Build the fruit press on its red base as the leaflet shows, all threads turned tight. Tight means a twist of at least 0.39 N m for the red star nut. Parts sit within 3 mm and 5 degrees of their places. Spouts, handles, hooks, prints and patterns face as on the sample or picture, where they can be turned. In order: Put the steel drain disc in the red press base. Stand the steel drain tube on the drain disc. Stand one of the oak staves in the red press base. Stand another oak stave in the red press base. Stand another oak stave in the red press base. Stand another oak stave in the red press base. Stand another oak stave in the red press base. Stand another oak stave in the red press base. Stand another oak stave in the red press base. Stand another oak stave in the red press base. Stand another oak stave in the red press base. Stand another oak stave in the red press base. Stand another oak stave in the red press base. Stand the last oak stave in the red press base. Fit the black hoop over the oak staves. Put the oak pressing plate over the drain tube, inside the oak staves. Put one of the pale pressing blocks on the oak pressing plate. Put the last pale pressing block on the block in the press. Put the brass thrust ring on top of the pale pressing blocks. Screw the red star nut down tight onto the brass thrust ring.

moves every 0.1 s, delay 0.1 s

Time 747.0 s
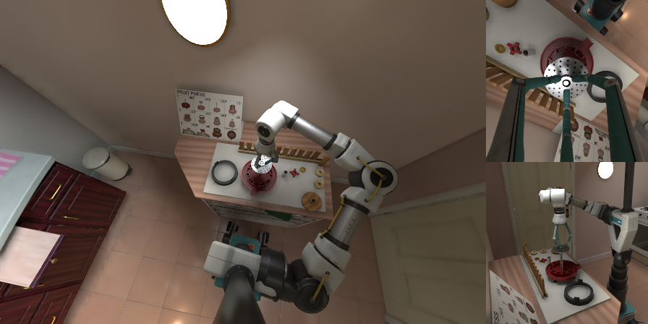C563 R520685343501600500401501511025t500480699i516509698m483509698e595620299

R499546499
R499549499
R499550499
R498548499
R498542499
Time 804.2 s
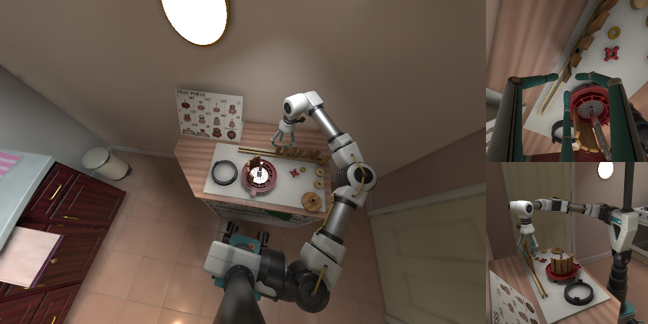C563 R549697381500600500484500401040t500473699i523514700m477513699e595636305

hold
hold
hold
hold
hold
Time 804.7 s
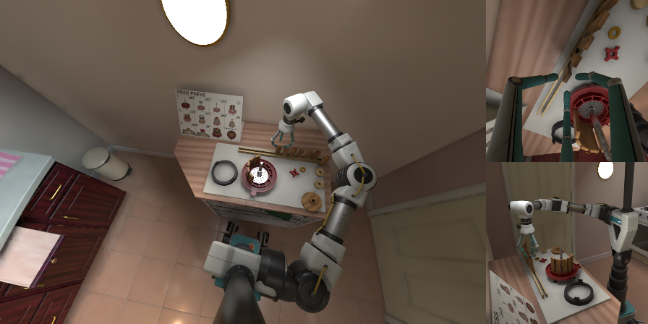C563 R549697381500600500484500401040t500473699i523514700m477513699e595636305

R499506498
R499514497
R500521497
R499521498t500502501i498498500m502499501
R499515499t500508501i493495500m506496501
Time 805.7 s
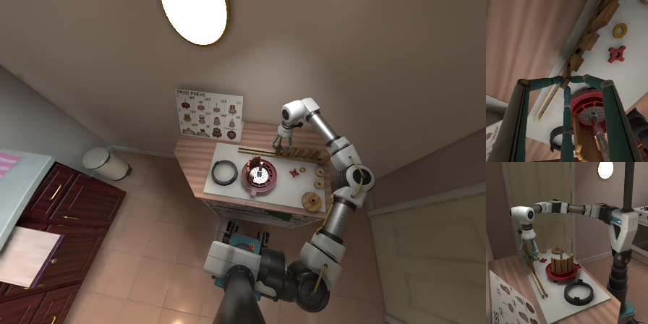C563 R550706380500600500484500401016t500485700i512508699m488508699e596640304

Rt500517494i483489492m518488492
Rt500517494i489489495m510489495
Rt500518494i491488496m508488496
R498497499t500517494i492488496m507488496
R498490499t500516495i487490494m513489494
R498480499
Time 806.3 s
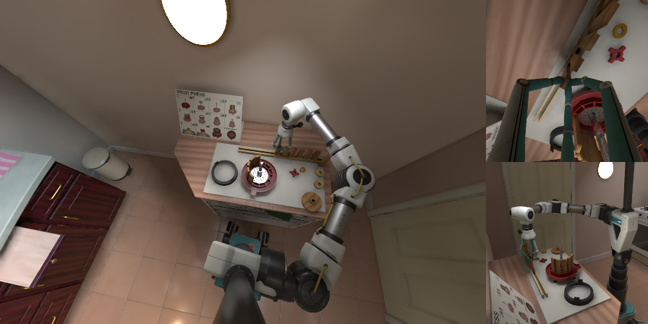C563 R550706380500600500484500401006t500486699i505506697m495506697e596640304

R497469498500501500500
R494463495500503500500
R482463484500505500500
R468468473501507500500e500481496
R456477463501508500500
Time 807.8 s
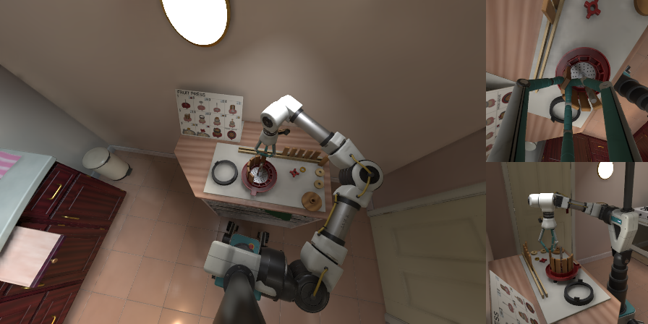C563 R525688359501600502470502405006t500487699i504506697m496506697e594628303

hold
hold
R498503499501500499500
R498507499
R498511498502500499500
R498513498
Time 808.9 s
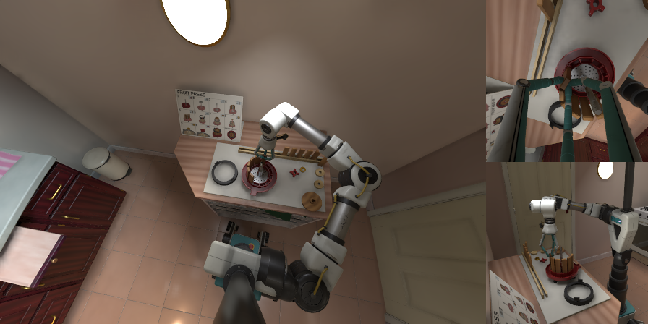C563 R525696359501600504470504405006t500487699i504506697m496506697e595632304

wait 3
R499499500t500512496i491492496m509492496
R499500500t500504499i497497499m503497499
Rt500499500i501500500m499500500
R499498499t500499500i501501500m499501500
R499491499t500499500i502501500m498501500
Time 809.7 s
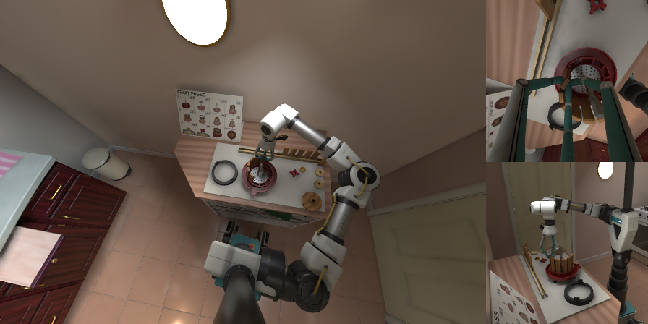C563 R525698359501600504470504405010t500484699i506507697m494507697e595633304

R499482500t500501500i500499500m500499500
R503472502500499500500t500498500i502501500m498501500
R510467506499497500500t500490500i510504501m490504501
R526473514499496500500t500488500i515506502m485506502
R541484523499494500500t500492500i513505502
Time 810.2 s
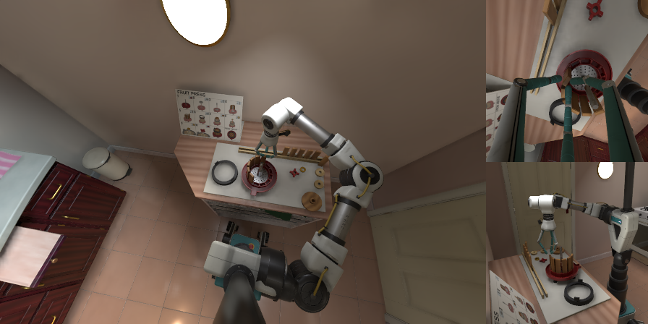C563 R529688361501600503472504404028t500476699i515511698m485511698e596629303

R551496528499494500500i508502501m492502501
R555503530498493500500
R554509529498493500500i502500500
R551513528499493500500
R543518524499495500500
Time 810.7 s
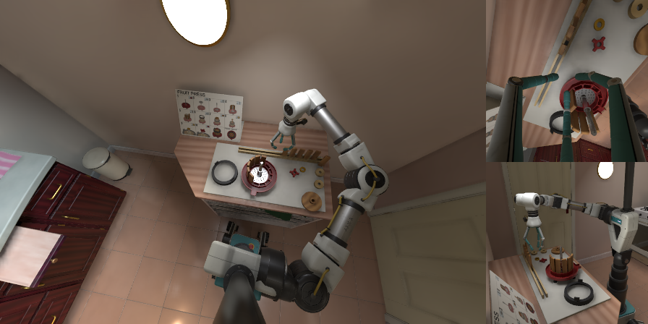C563 R551689374500600500482500402040t500473699i523513699m477513699e600632300

R534521519500496499500
R520521512500497499500
R509516506
R502509501
hold
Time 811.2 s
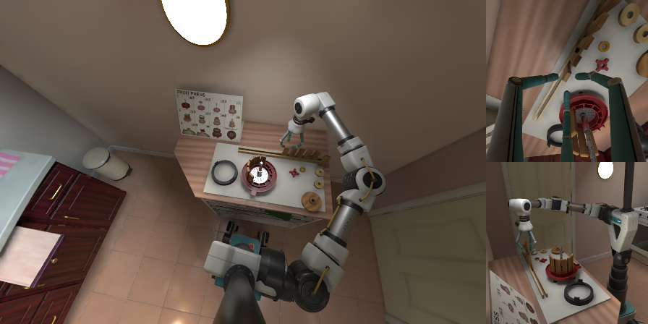C563 R561697379500600500486500401040t500473699i523513699m477513699e601637301

hold
R499499499
hold
hold
hold
hold
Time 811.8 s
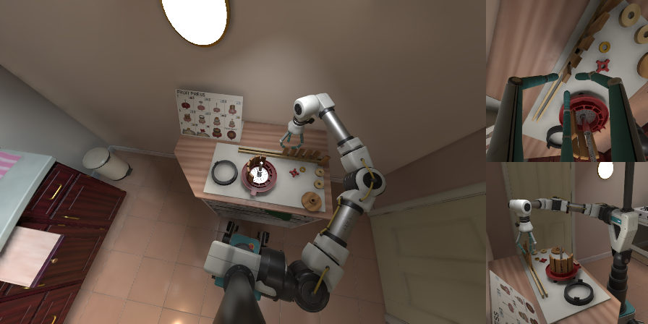C563 R561698379500600500486500401040t500473699i523513699m477513699e601637301

hold
R498507499
R498515498500501500500
R499522498
R499521498t500502500i498499500m502499500
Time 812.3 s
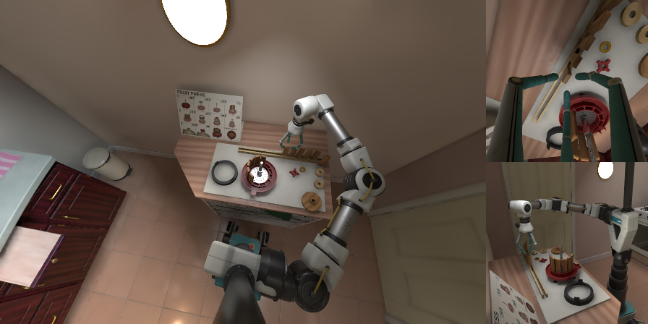C563 R561701379500600500486500401040t500473699i523513699m477513699e602639301

R499515498t500508500i493496500m507496500
R499508498t500512500i490494500m510494500
R499502499t500512500i490494500m510494500
Rt500501500i498499500m502499500
Rt500505498i493496497m507496497
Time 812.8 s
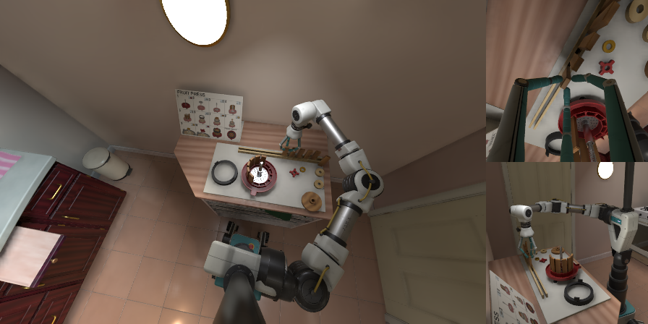C563 R561706379500600500485500401017t500485700i513508700m487508700e603641300

Rt500512495i486491494m514491494
Rt500518494i479488491m521488491
Rt500517494i485489494m515489494
Rt500517494i491489495m509489495
R499497499
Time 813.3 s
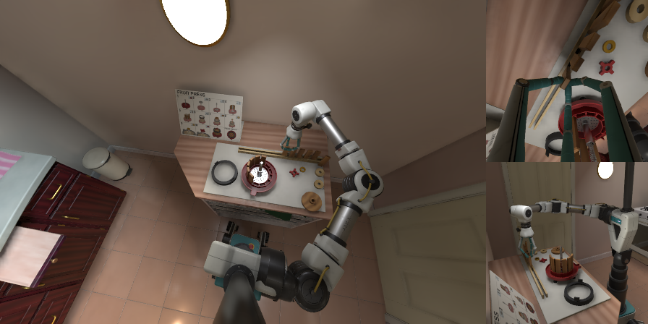C563 R561706379500600500485500401006t500486698i505506697m496506697e603641300

R499489499i492488495m508488495
R499479499
R497467498i493487495m508487495e496482499
R494460494500501500500
R486458481500502500500m507486495
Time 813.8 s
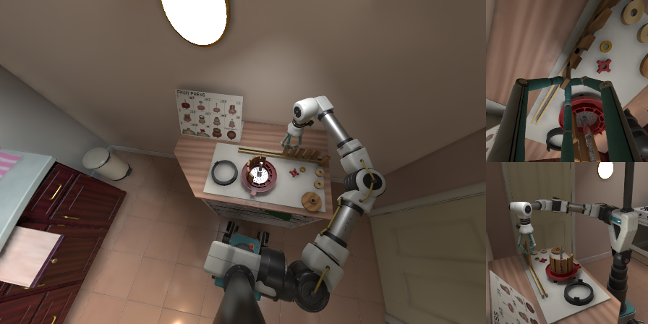C563 R560697378500600500485500401006t500486698i505505697m495505697e602635299

R476460466500504500500
R467471453501505500500i494487496m506486496
R462482446501505500500
R460493443500505500500
R458498443500504500500
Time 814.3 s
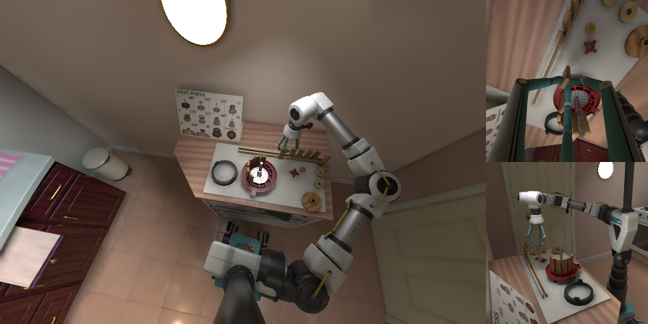C563 R548686360501600502478502402006t500485699i505505697m495505697e606629294

R456501444499504500500i495487496m505486496
R453502446500505500500
R450501449500505500500
R449501453500505500500t500517495i487491494m513491494e487491508
R451501459e485491510
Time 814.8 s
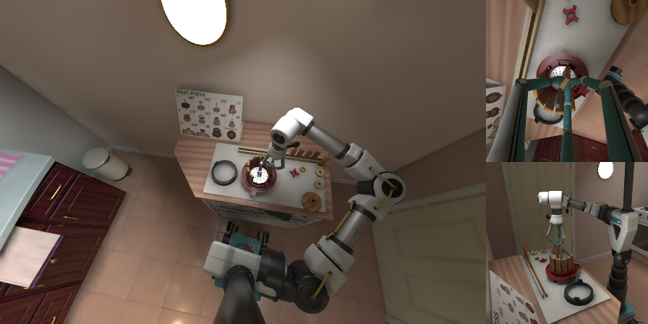C563 R528687337501600503472503404006t500485699i505505697m495505697e605626294

R456501466499503500500e483491511
R466501475
R476500483i488489493m512489493
R487499490
R494499496
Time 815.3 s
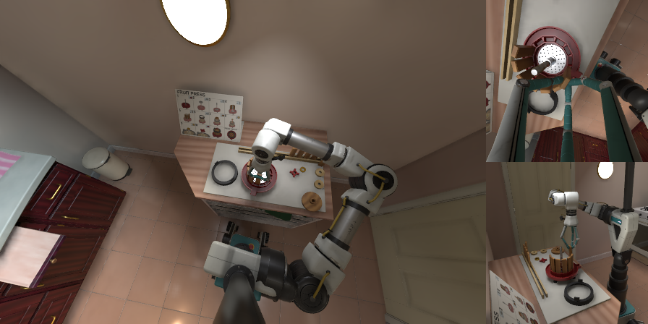C563 R515687327501600502469503405006t500486699i505506697m496506697e598623299

hold
hold
hold
hold
Rt500516494i488489494m511488494
hold
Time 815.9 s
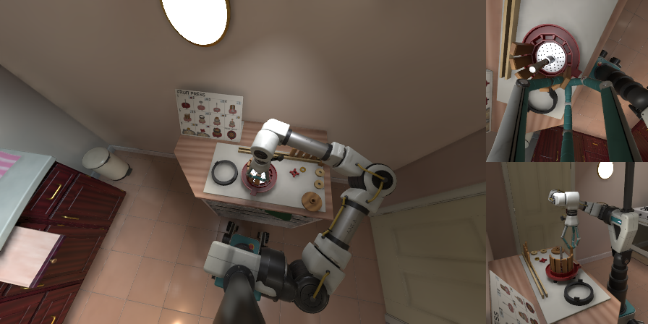C563 R515687327501600502469502405006t500486699i505506697m496506697e598623299

hold
R498503499502500500500i488490494m512490494
R498507498503500500500
R497511497503500500500
R498512497502500500500
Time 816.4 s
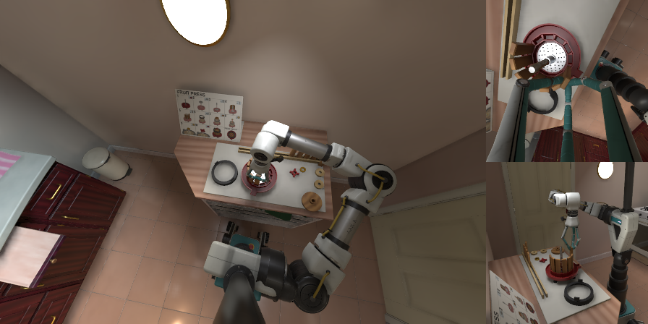C563 R515689327501600505469505405006t500486699i505506697m496506697e598624299

R498514499
R499516499
R498516499
R499513499
R499508500
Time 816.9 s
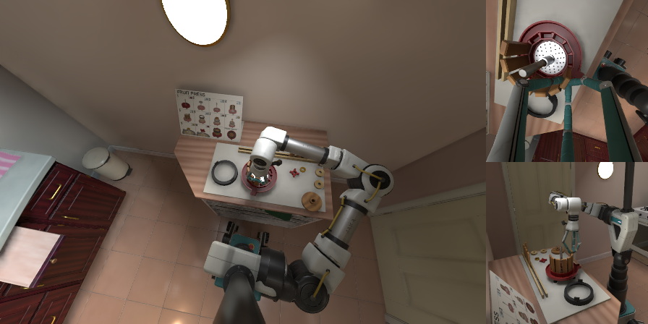C563 R514696327501600505469505405006t500486699i505506697m496506697e599627299

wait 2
R498499499
hold
Rt500512496i491492496m509492496
Rt500504499i497497499m503497499
R499500499t500499500i501500500m499500500
Rt500499500i501501500m499501500
R499499499t500499500i502501500m498501500
R499491499t500498500i502501500m498501500
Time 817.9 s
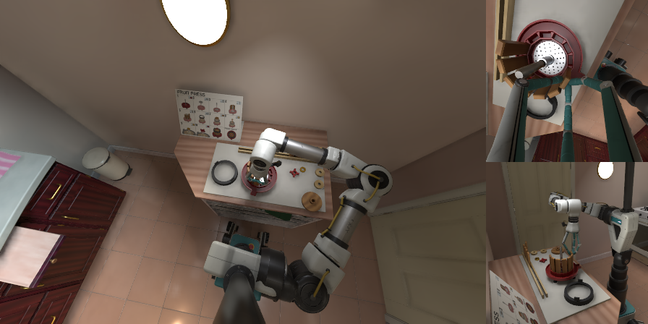C563 R514697327501600505469505405010t500484699i506507697m494507697e599628300

R499481500
R504470502t500492500i509504501m490504501
R511465506500499500500t500490500i513506501m486506501
R527470514500498500500t500493500i513505501m487505501
R541481522499497500500i508503501m492503501
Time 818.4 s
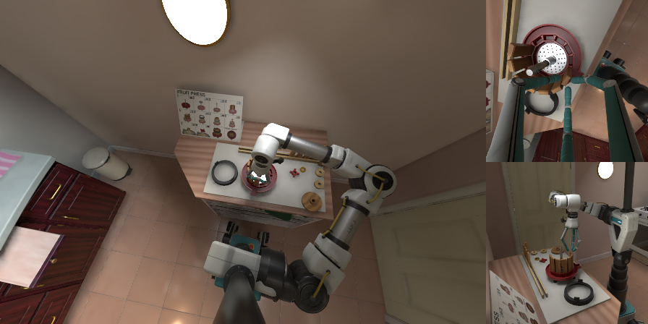C563 R517688328501600505470505405032t500474699i517512698m483512698e601624297

R551493530499496500500
R554500534499496500500i502500501
R552504538499496500500
R549504540499496499500m499500500e515510489
R546504544499496499500e508508495
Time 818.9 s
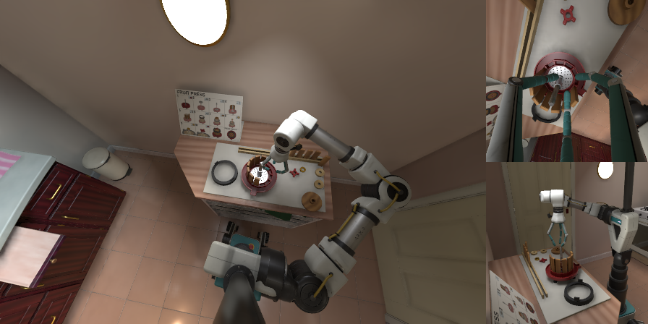C563 R538686342499600503475503403040t500473699i523513699m478514699e611629290

R545504545499496499500e504508499
R543505546499497499500e499508504
R543506547499497499500e497509507
R541508547500497499500e493507509
R540510546500496500500
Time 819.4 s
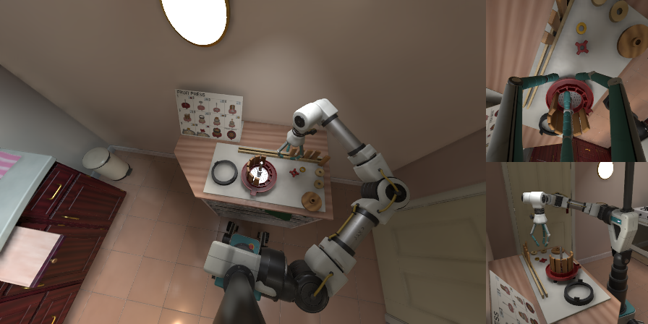C563 R558688362500600501480501402041t500473699i523513700m477514699e610632292

R535514540
R528517532500497499500
R518518520
R509516510
R503509504
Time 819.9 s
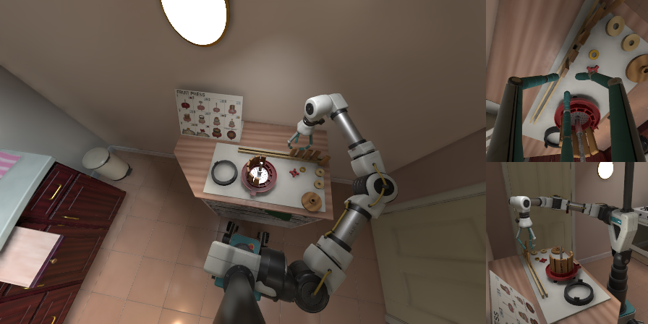C563 R571695376500600499485499401041t500473699i523513700m477514699e606636296

hold
hold
R498499499
hold
hold
hold
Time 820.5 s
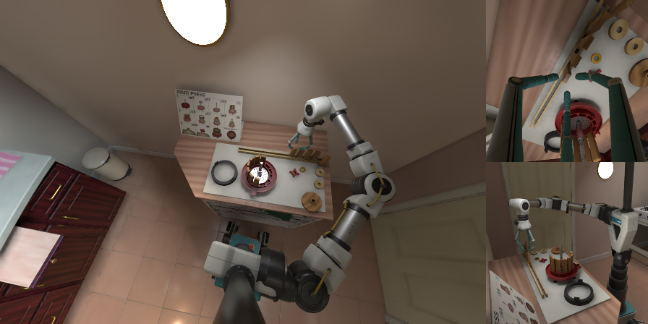C563 R572697377500600500485500401041t500473699i523513700m477514699e607636296

hold
hold
R499507498
R499515498500501501500
R499521498
R499520499t500502500i498499500m502499500
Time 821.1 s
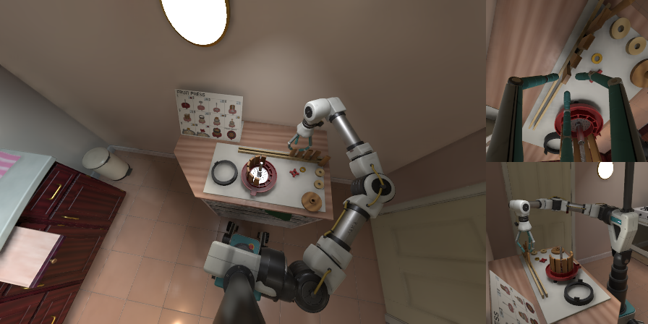C563 R572702377500600500484500401041t500473699i523513700m477514699e608639295

R498514499t500508500i493496500m507496500
R498508499t500511500i490494500m510494500
R499503499t500511500i490494500m510494500
Rt500502500i499499500m501499500
R499499499t500505499i493496498m506496498
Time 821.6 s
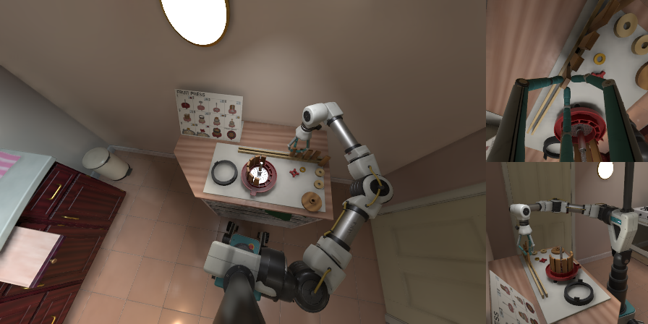C563 R572706377499600500484500401018t500485699i513508700m487508699e608641295

Rt500511496i487492494m512492495
Rt500517494i479488491m521488491
Rt500517494i485489493m515489493
Rt500518494i491489496m509489496
R499497499t500517494i492488496m508488496
R499489499t500516495
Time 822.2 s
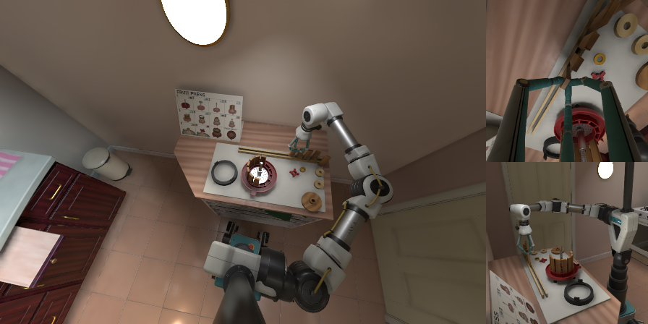C563 R572706377499600500484500401006t500487699i505506697m495506697e608641295

R498479499t500516494i493487495m508487495
R496467497500498500500
R493461494500497500500i494486495m506487495
R482459483501494499500
R471463470501492499500
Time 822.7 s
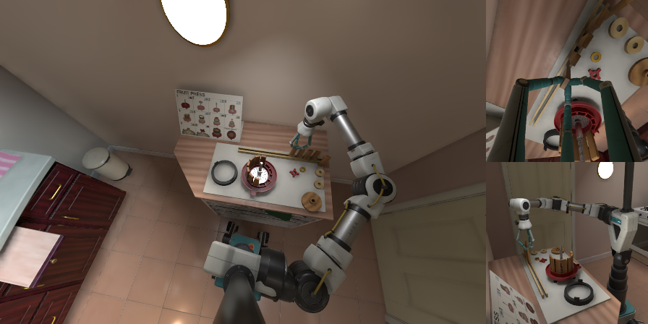C563 R570693375499600501487500401006t500485699i505505697m495505697e607635294

R460472458501490499500t500518494i495487496m505487496
R454482452500489500500
R452492450500489500500e509494489
R451497450500489500500i496486497m504487497
R451500449500490500500
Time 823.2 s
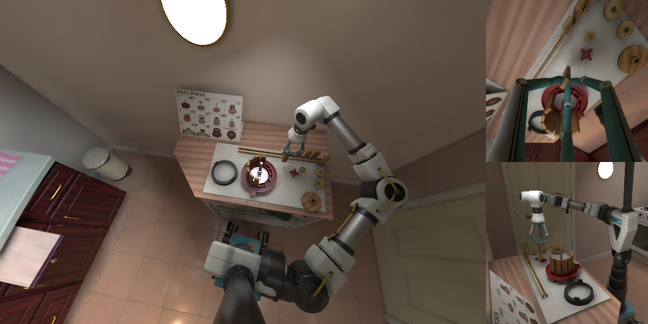C563 R552686356500600502502502400006t500485699i505504697m495504697e611631290

R451501449500490501500t500519493i497486497m503487497
R451501449499490501500
R452501450499490501500i498487496m502486496
R456501455500491500500
R461501461500493500500
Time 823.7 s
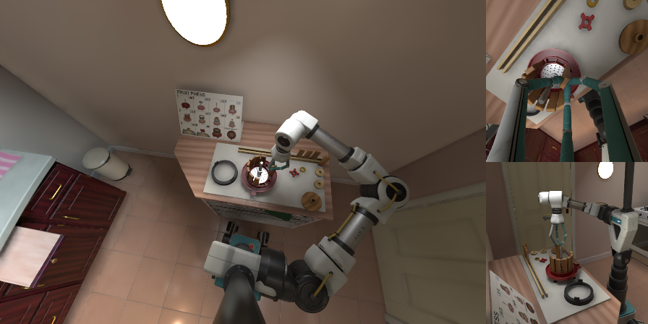C563 R532687335500600503517503402006t500485699i505504697m495504697e609630292

R471501471
R480500479
R489500488
hold
hold
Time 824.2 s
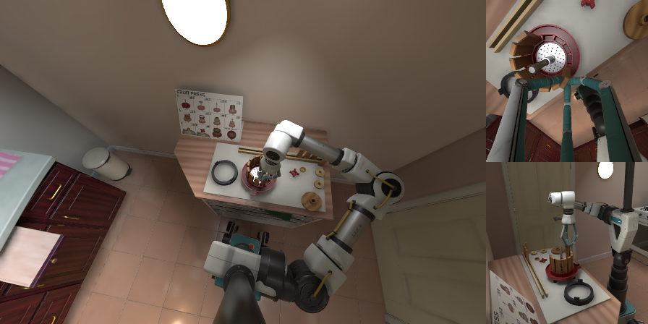C563 R524688326500600503520503402006t500485699i505504697m495504697e606628294

hold
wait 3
R498502499500499501500
R498506498
R498510497e506505497
R499512498
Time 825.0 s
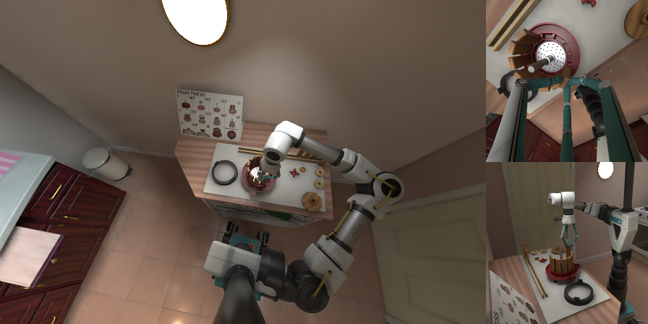C563 R524689326498600503521503402006t500485699i505504697m495504697e607630294

R498514498501500500500
R498515499t500520492i498487497m502487497
R499515499
R499512499
R499508499
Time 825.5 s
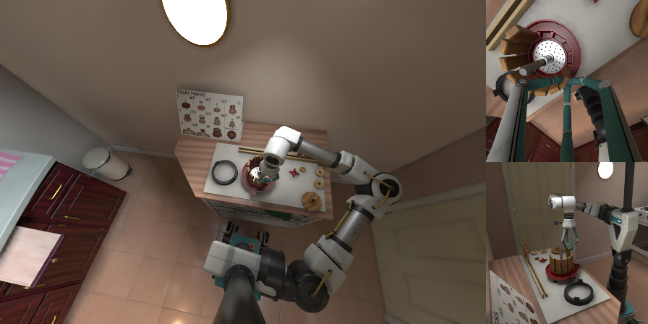C563 R524696326498600503521503402006t500485699i505504697m495504697e608633294

hold
hold
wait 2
Rt500511497i499494499m501494499
R498500500t500499500i500500501m500500501
Ri501500500m499500500
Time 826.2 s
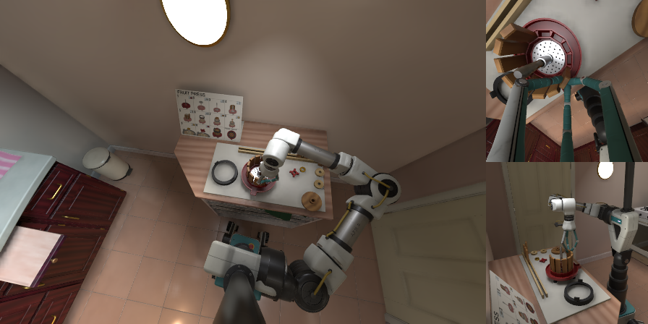C563 R524698326498600503521504402007t500484699i505505697m494505698e608633295

R498498499t500499500i502500500m498500500
R499491499t500499499i502501499m498501499
R500482500t500501500i500499500m500499500
R505473504500502500500t500496500i506503500m494503500
R512469510500504500500t500489500i514507501m486507501
